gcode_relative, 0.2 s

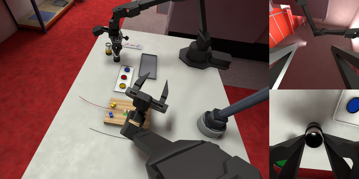R 507 -265 56, 1 4 -100, -40 91 3, 31. L 262 -24 174, -19 -91 37, 98 -18 5, 66. Camera 270 367 552, 11 -64 -76, -96 -27 9

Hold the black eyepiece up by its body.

T1 G91 G1 X-2.5 Y-0.1 Z4.1 A-0.1 B0.4 C1.3 S21.0
